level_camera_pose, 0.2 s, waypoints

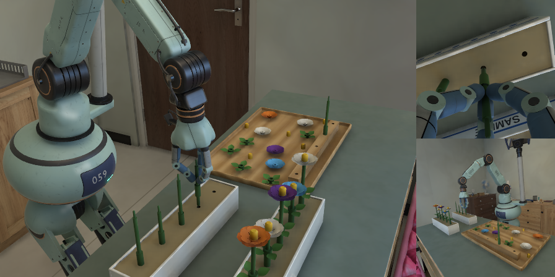R -43 547 860, 4 100 2, 99 -4 16, 4, tips 0 -10 146, 8 5 147, -9 5 146. Base. Camera 699, -2 46 89, 100 3 0
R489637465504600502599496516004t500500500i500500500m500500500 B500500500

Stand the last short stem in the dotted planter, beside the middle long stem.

R489637465504600502599496516000t500503498i496498498m504498498
